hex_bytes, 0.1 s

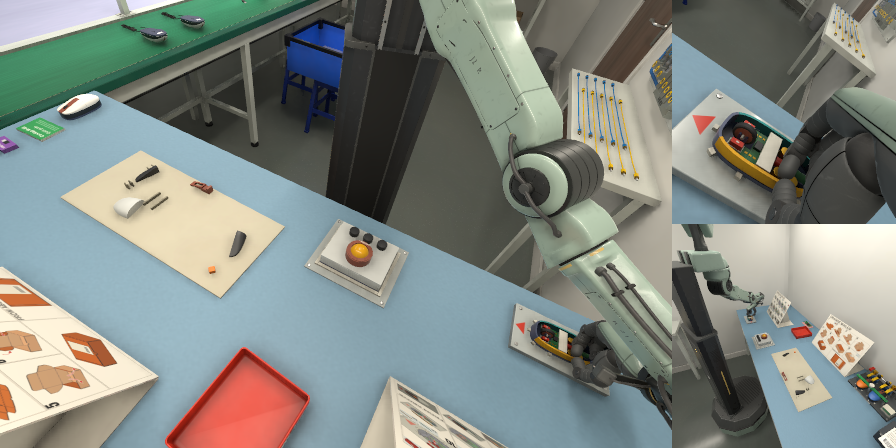R 545 594 192, 0 100 8, 48 -7 87, 0, tips 22 44 129, 25 65 131, 8 54 79, -14 50 70. Base. Camera 621, 9 76 64, 99 -11 0

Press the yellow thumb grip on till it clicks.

800800800800800800F588008008008008008008008048108077FF81B800800800
